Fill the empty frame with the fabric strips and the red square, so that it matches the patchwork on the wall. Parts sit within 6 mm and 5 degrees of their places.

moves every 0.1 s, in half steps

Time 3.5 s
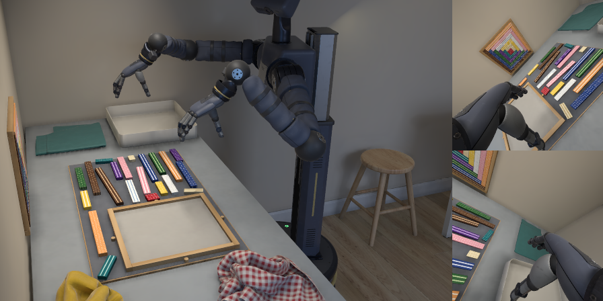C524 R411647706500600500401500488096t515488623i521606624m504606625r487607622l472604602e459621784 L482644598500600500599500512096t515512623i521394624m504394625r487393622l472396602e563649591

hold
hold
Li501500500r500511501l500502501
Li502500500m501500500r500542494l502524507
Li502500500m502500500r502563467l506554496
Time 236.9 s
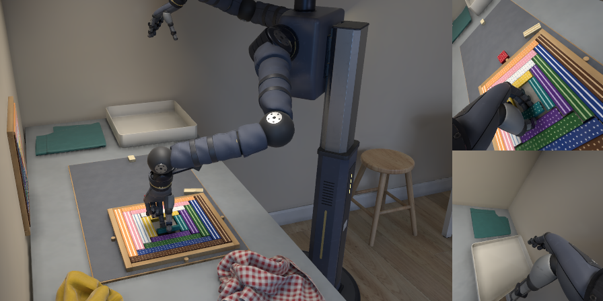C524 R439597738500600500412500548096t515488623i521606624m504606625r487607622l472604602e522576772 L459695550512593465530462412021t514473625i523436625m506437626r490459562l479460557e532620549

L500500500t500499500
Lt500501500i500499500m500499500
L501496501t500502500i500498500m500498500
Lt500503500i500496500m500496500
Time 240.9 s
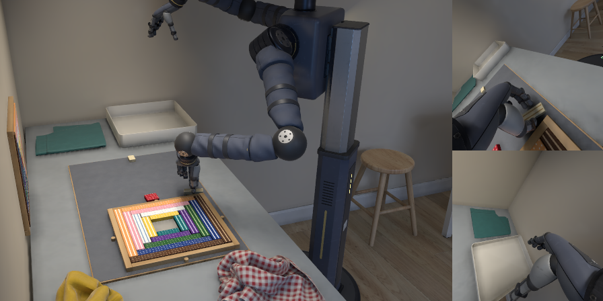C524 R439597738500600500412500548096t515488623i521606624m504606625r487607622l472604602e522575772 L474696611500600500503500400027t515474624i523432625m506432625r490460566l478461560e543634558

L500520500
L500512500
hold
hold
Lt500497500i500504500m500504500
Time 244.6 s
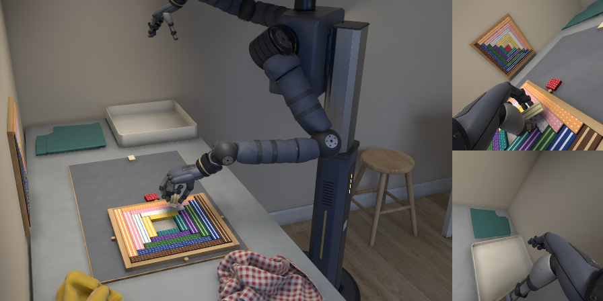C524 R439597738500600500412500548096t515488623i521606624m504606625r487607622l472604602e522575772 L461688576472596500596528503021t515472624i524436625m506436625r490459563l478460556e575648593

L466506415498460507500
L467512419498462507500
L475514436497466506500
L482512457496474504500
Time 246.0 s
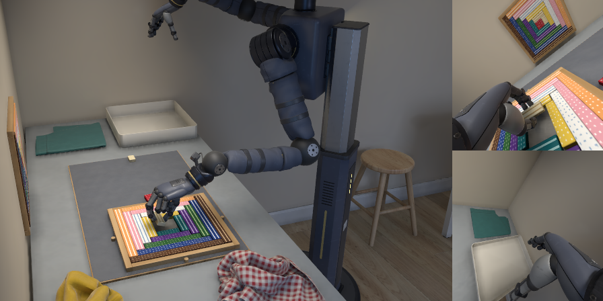C524 R439597738500600500412500548096t515488623i521606624m504606625r487607622l472604602e522575772 L453691557468594488588534534021t515472624i524436625m506436625r490459563l478460556e562658602

hold
L501508499499500499500
L503516500
L501518501
L500516500
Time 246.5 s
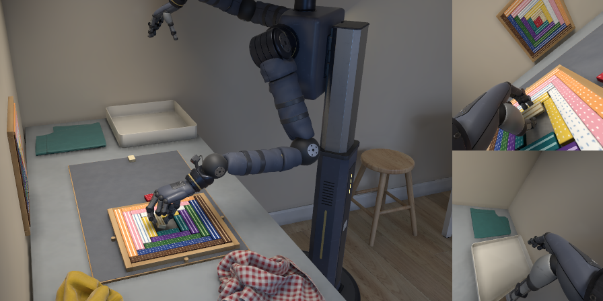C524 R439597738500600500412500548096t515488623i521606624m504606625r487607622l472604602e522575772 L453694557469594488588533533021t515472624i524436625m506436625r490459563l478460556e562658602

L500512500
L500506500t500498499i500501500m501500500
Lt500499500m501500500
L500498500t500501500i500499500m500499500
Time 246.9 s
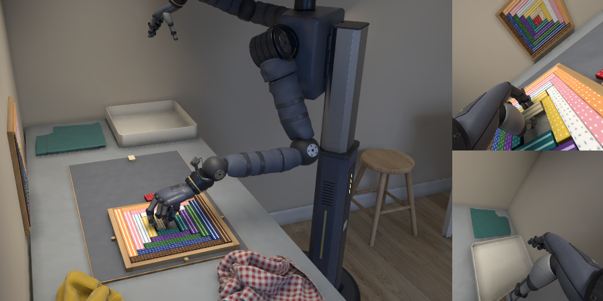C524 R439597738500600500412500548096t515488623i521606624m504606625r487607622l472604602e522575772 L453695557469594488588533533022t515472624i524436626m507435625r490459563l478460556e562658602

Lt500502500i500498500m499498500
Lt500504500i500496500m499496500
Li500495500
Lt500502500m500497500r500500502l500500501
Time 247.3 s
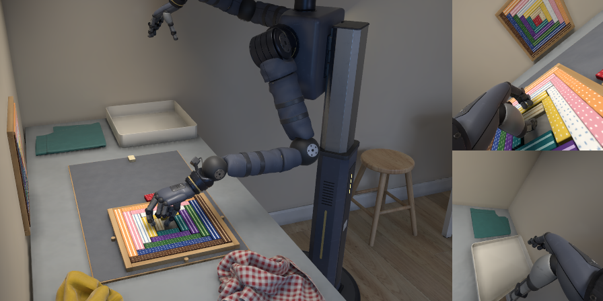C524 R439597738500600500412500548096t515488623i521606624m504606625r487607622l472604602e522575772 L453695557469594487588533533029t515476624i524432626m506432625r490459563l478460556e562658602

Ll500500502
L500498500
L492498497r500500501
L486500494r500501501l501500501
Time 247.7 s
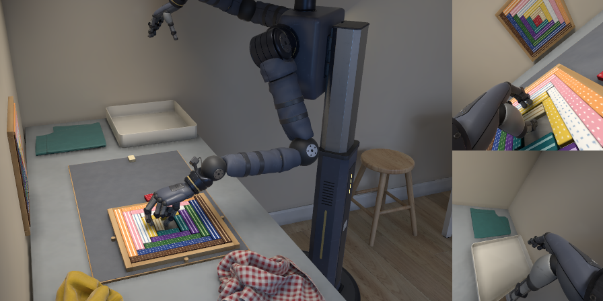C524 R439596738500600500412500548096t515488623i521606624m504606625r487607622l472604602e522575772 L452695556469594487588533533031t515476624i524430626m506430625r490459565l478460558e561658602

L486500494
L492500497
L500498500l500501501
L506494503500498500500
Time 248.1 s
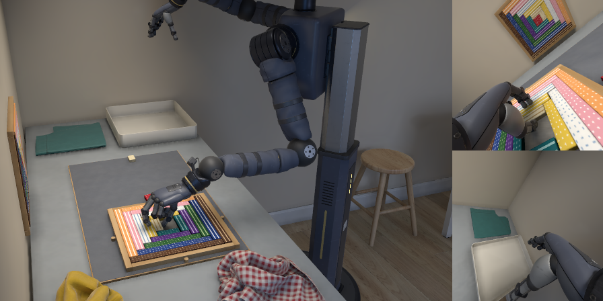C524 R439597738500600500412500548096t515488623i521606624m504606625r487607622l472604602e522575772 L451695556469594487588533533032t515477624i524430626m506430625r490460566l479461559e559659601

L506480503t500498500
L503468506t500499500i500501500
L496472520500500497500t500497500i500502500m500501500r500500499l500500499
L488484540502500496500t500498500m500502500r500500501l501500500
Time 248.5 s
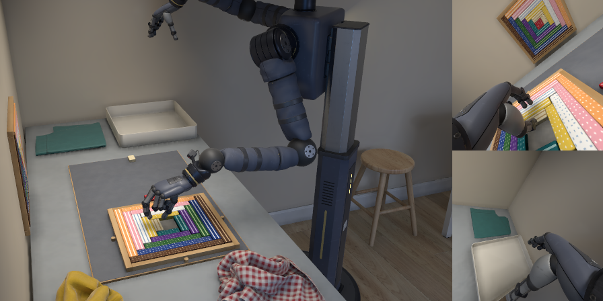C524 R439596738500600500412500548096t515488623i521606624m504606625r487607622l472604602e522575772 L450690559470595487588532534029t515475624i524432626m506431625r490460565l478461559e560659603

L477490567503502494500t500497500i500502500m500501500r500499500l501500499
L470494586503502492500t499500500i500501500r500500501l500500501e479514530
L465496599503500492500e481508512
L465498602503500492500t500501500e482504498
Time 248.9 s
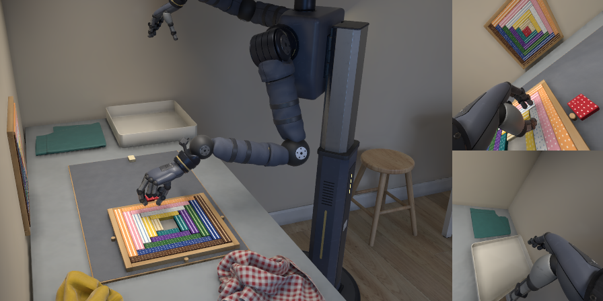C524 R439597738500600500412500548096t515488623i521606624m504606625r487607622l472604602e522575772 L444689578475596490590527535027t515474624i524433626m506432625r490460566l478461560e555662609

L465498602505500493500e476504492
L465498602505500493500e468506486
L465498604503500492500e458506481
L464500603503500492500e450504478
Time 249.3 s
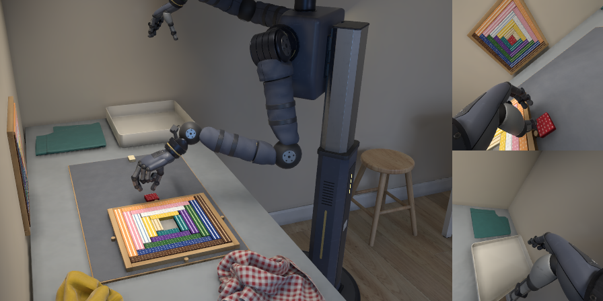C524 R439596738500600500412500548096t515488623i521606624m504606625r487607622l472604602e522575772 L437688600481598492591521535027t515474624i524433626m506432625r490460566l478461560e549663606

L465500602505502493500e440502476
L465500602505502493500e430502477
L465500602503500492500e421502485
L465500602503500492500e423504513
